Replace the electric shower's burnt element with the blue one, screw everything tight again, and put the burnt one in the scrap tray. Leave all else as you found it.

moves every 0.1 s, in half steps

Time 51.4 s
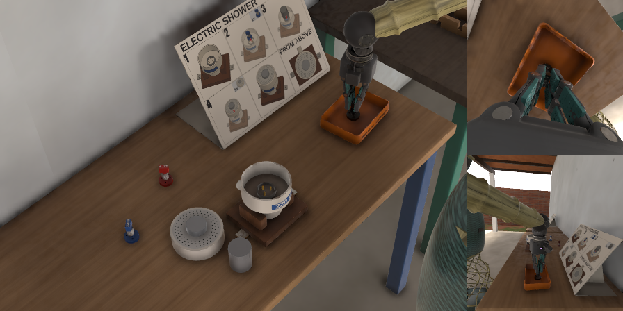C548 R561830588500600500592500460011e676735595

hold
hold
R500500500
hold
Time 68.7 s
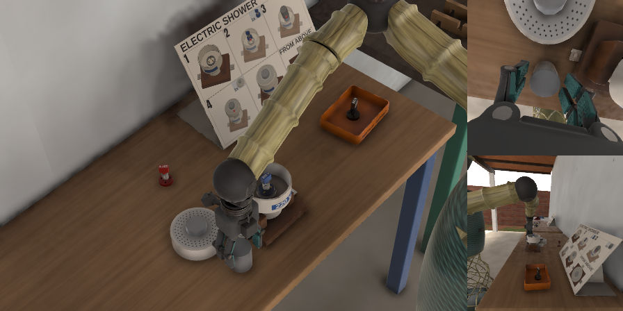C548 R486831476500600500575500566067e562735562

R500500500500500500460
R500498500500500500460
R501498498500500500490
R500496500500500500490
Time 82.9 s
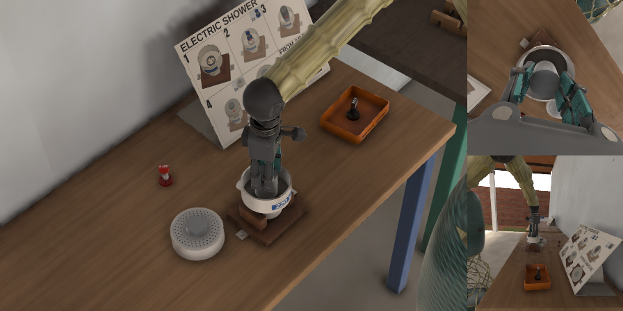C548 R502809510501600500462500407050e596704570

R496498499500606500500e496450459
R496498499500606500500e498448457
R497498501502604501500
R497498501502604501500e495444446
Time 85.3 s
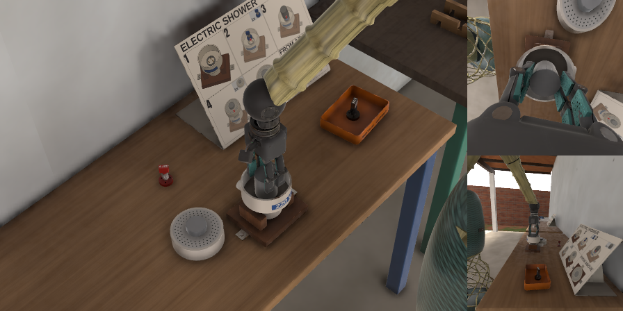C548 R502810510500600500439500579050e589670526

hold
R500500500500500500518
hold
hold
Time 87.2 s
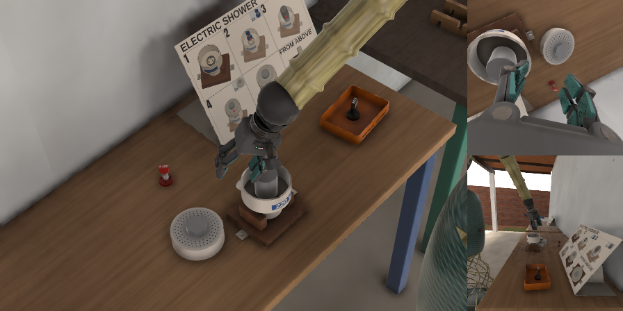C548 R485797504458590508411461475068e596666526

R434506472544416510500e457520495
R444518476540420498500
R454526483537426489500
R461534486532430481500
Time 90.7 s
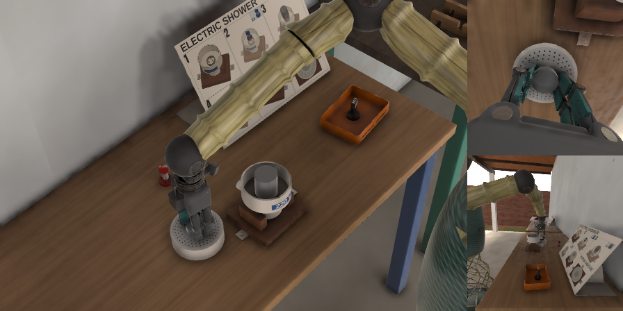C548 R461831494500600500557500418045e556723550

R500500500500500500460
R501498498500500500490
R501492498500496500490
R502480501500490500490
R505460503500472500500
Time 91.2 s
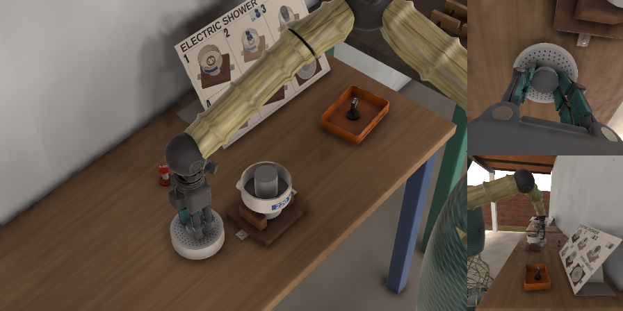C548 R461829494500600500560500420045e556723550

R509440504500450500500e524490521
R514422505500426500500e530494530
R519414508500408500500e534494532
R522412507498400499500e533492530
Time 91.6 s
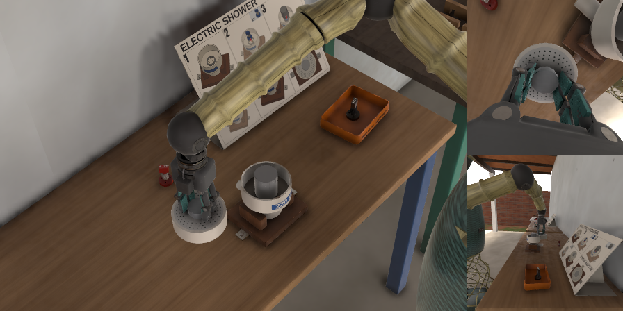C548 R464813495499600500592501462045e563720556

R522412507499400497500e531496529
R528420509501398498500e532502531
R537434513501396498500e536506536
R553452521500394500500e545512545
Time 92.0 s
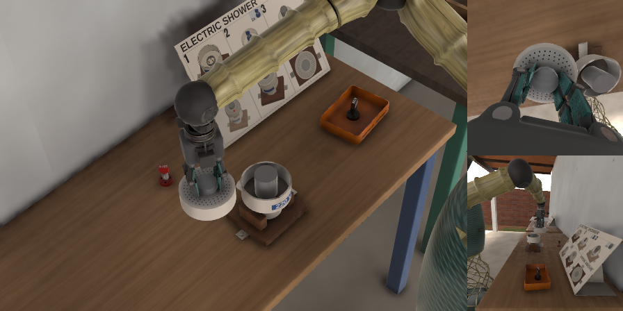C548 R471796497500600500592500539045e571720563

R569470527500392500500e557520555
R580486532501392498500e561528560
R585496536501394498500e565532561
R582506532499396497500e563540557
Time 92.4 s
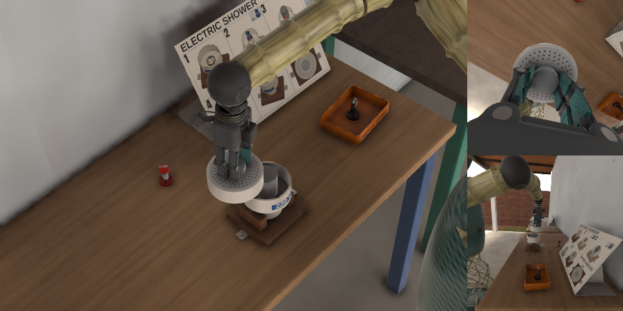C548 R487791504499600500534500594045e585725576

R575512529499396497500e557540548
R559520523501400498500e544542539
R540528515501410498500e526546530
R522532507501428498500e510536517
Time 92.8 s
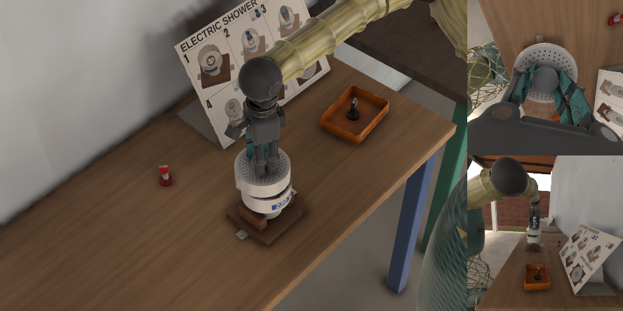C548 R501795510499600500461500592045e595735585

R508524503501452498500e497546512
R503514499501474498500e490552510
Re493536507
hold
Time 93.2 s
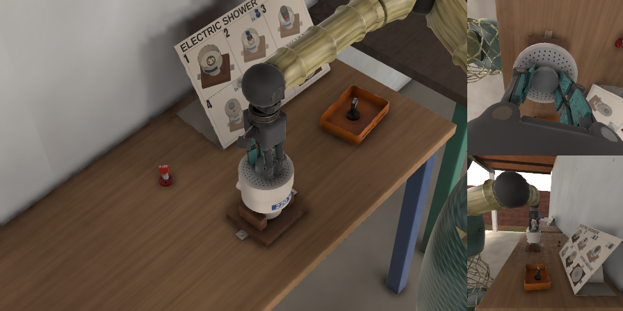C548 R502799510500600500440500580045e594744588

R499498497500500500500
hold
R498502499
R498506499
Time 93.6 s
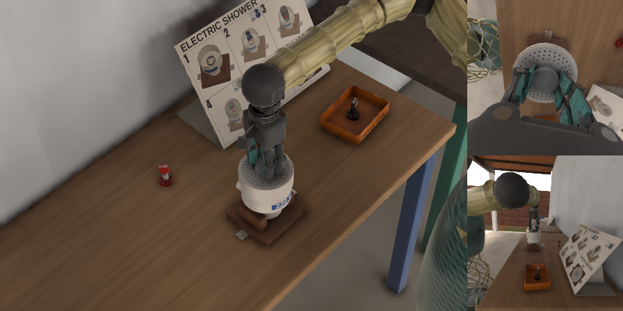C548 R502799510500600500440500580045e594744588

R499506497
R501506498
R499504497499510502500
R499504497500528500500
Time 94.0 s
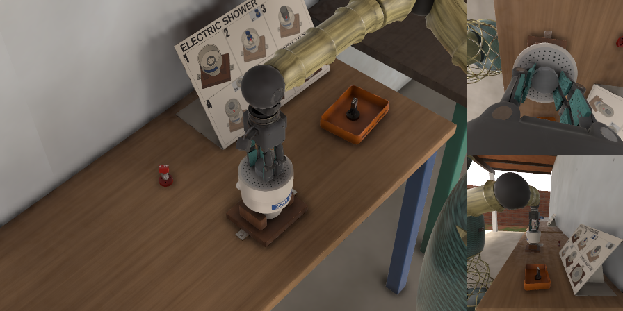C548 R502800510500600500443500582045e594744588

R499504497500554500500e502486497
R499504497500582500500e504484498
R499504497500598500500
R499504497500602500500e503476495
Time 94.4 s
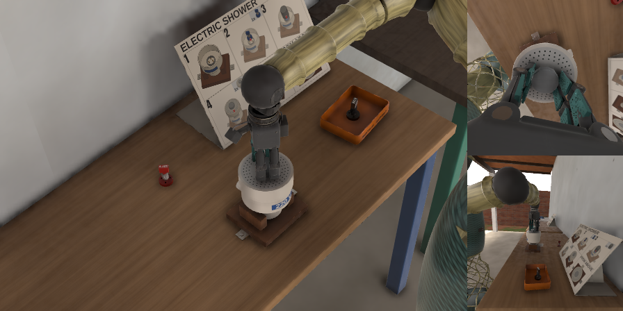C548 R502800510501600500495500600045e595739587

R499504497499604502500
R499504497499604502500e504474493
R499504497499602502500
R499504497499602502500e504470491
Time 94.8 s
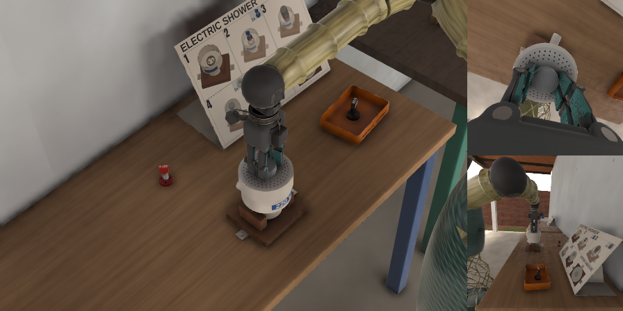C548 R502800510500600500567500574045e596733585

R499504497499604502500e504472491
R499504497499604502500e504474491
R499504497499602502500
R499504497499602502500e505468489
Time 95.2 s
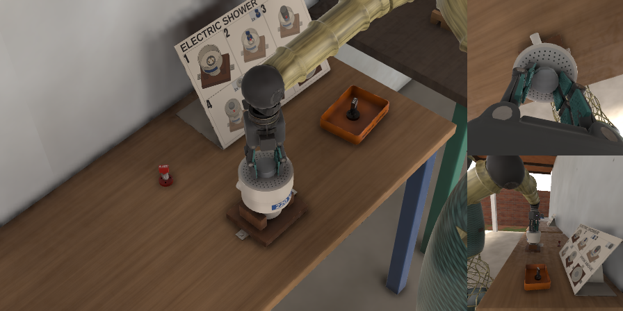C548 R502800510500600500600500505045e597726583

R499504497499604502500
R499504497499604502500e503466485
R498504496499602502500
R498504496500602500500e503460481
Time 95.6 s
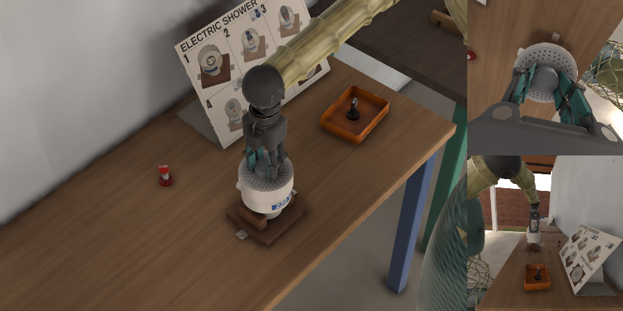C548 R502801510500600499574500433045e598717579

R498504496500602500500e502462479
R499504497500604500500e501460477
R499504497500606500500e501456474
R498504499500608500500e499454470
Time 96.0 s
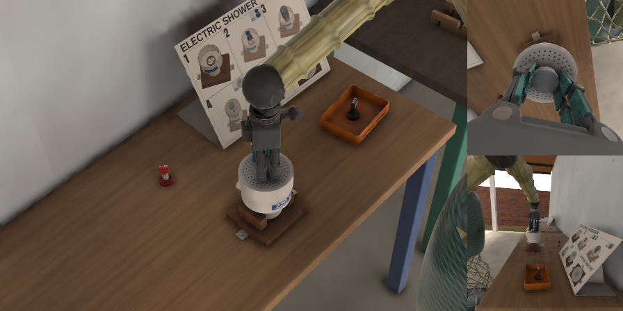C548 R502801510500600500504500400045e598708574

R498504499500608500500e499450466
R498504499500608500500e499450463
R498504499500608500500e498450460
R498504499500608500500e499448456
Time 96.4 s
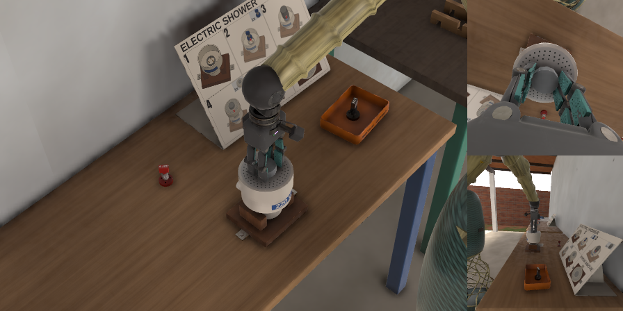C548 R502801510500600500429500429045e598697566

R498504499500608500500e496446452
R498504499500608500500e497446447
R498502499500606500500e496444442
R498502499500606500500e495444436
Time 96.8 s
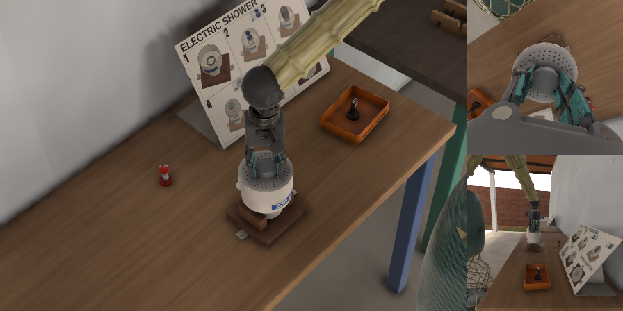C548 R502801510500600500400500504045e598686555

R498502499500608500500e491444431
R498502499500608500500e490446426
R499502497500606500500e488450422
R498502499501574498500
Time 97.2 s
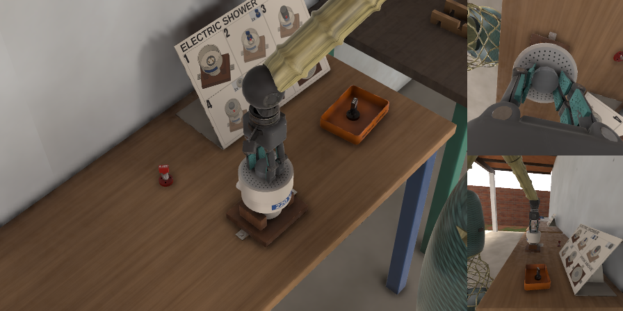C548 R502801510500600499435500576045e596674539

R498502499501530498500
hold
hold
R500500500500500500500
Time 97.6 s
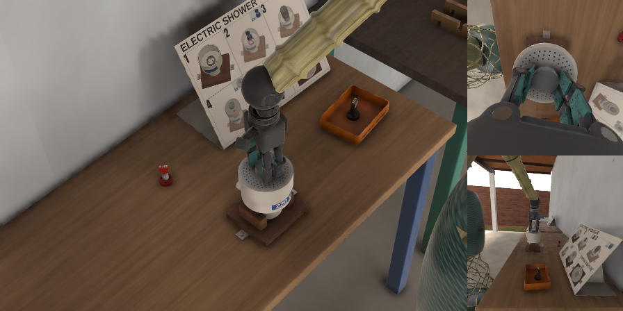C548 R502801510500600500446500584045e595672536

hold
hold
hold
R500500500500498500513
R498502499e498496492
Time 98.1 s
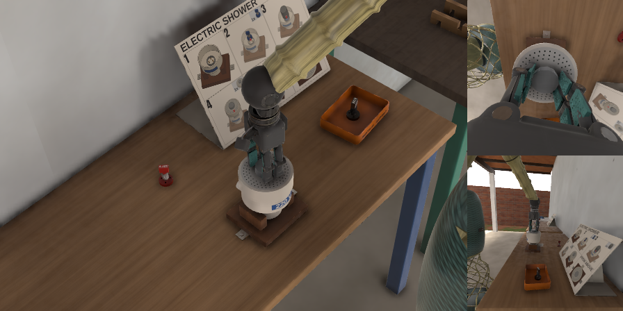C548 R502801510500600500446500584046e596672536

R499502497e495492482
hold
hold
Re500494490
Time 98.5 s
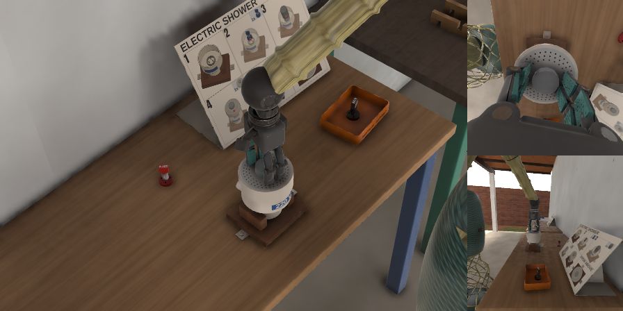C548 R502801510500600500446500584058e595671533

R500500500500494500500e497490479
R499498497502472501500e497490479
R498498499502446501500
R502500501500420500500
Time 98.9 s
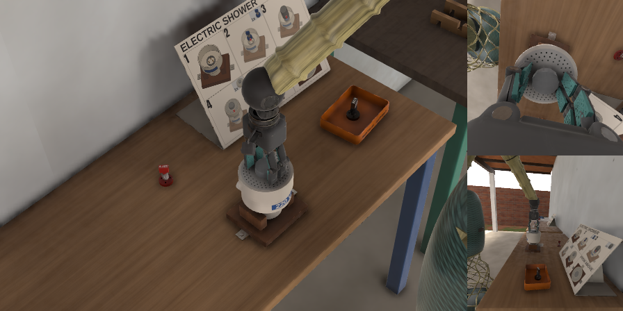C548 R502801510500600500424500565058e595670532

R501502503500402500500e510542574
R499502502500396500500
R498500499501394498500e508554578
R499500497501394498500
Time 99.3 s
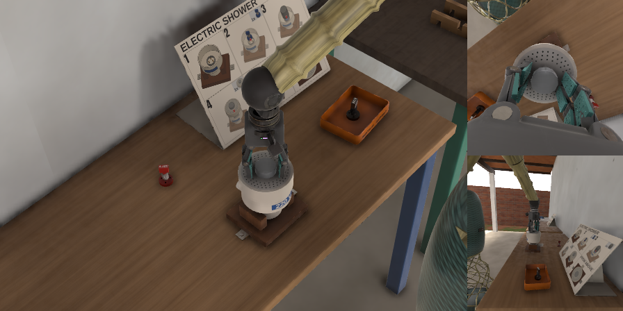C548 R502801510500600500400500490058e597680548

R500502500500396500500e506556567
R500500500500394500500
R500500500500394500500e504556558
R501500498500394500500e502558554
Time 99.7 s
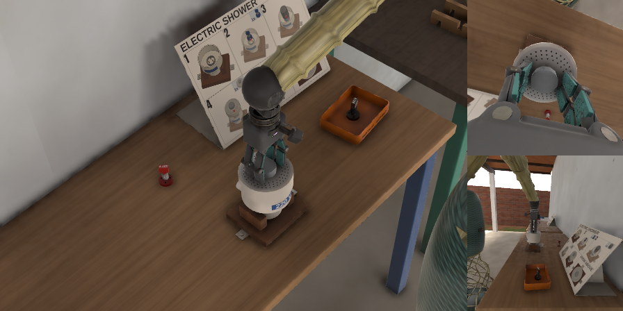C548 R502801510500600500439500421058e598692562

R500502500500396500500e500556546
R500500500500396500500e499554540
R499500497500394500500e499552538
R498500499502394501500e496550534
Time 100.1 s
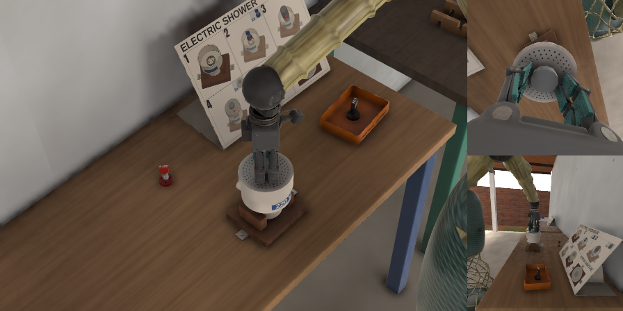C548 R502801510500600500515500401058e598704571

R500502500503394499500
R500502500501394498500e496546527
R499500497500394500500e497552529
R500500500500394500500
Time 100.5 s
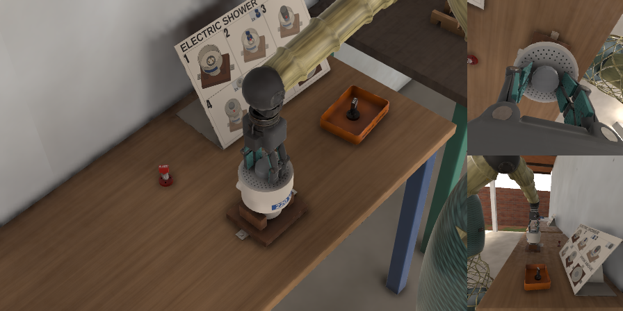C548 R502801510500600500582500443058e598714578

R501500498500394500500e497542519
R499500497500394500500e495548521
R500500500500396500500
R499500502500398500500e495536514
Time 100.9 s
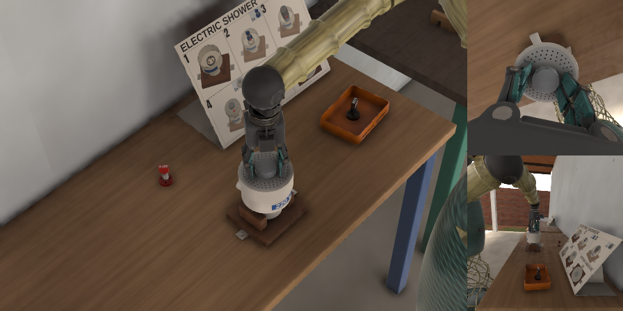C548 R502801510500600499598500520058e597723582

R501500498503398499500e493540514
R499502497502398501500
R498500499500398500500e495534511
R501500498501400498500
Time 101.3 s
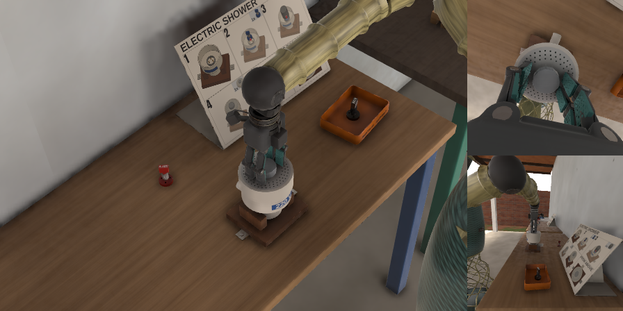C548 R502801510500600500555500583058e596731585

R500500500500400500500e494534508
R501500498500398500500
R500500500500398500500e496530507
R498500499500400500500e493534507
